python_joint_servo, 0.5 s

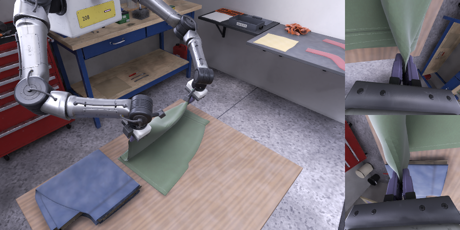R joints 48 38 -59 81 74 -103 136, 498 -270 195, -37 6 -93, 91 -16 -38, 6. L joints 53 23 -80 68 73 -91 -55, 496 161 106, -37 7 -93, -92 15 37, 7. Torso joints 527. Base. Camera 976 -707 822, -43 63 -64, 82 57 0
right.servo_j([0.837, 0.665, -1.030, 1.417, 1.290, -1.796, 2.373])
right.gripper.move(0.006)
left.servo_j([0.933, 0.407, -1.404, 1.195, 1.278, -1.586, -0.954])
left.gripper.move(0.007)
torso.move(0.527)
base.move(0.000, 0.000, 0.000)

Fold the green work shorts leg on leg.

right.servo_j([0.875, 0.689, -1.008, 1.482, 1.335, -1.860, 2.420])
right.gripper.move(0.007)
left.servo_j([0.970, 0.446, -1.378, 1.292, 1.313, -1.654, -0.908])
left.gripper.move(0.005)
torso.move(0.490)
